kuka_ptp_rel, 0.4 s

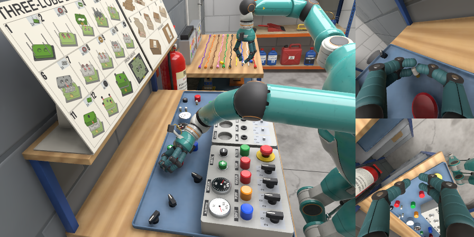R joints 114 112 -74 110 -71 97 56, 408 -440 990, 1 0 -100, -86 50 -1, 16, tips 0 -17 146, 12 16 147, -12 16 147. L joints 126 32 -121 79 -121 91 15, 675 209 853, 55 72 -43, 56 -70 -46, 2, tips 0 11 129, 12 -5 129, -12 -11 131. Torso joints 381. Base. Camera 460 786 1435, 20 -82 -54, -98 -19 -8

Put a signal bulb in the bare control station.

R: GRIP(16.2)
L: PTP_REL {A1 -0.29, A2 -0.25, A3 -0.05, A4 -0.33, A5 -0.14, A6 -0.01, A7 0.23}
L: GRIP(0.0)
L: SET_thumb({thumb_x 0.0, thumb_y 0.2, thumb_z 1.6})
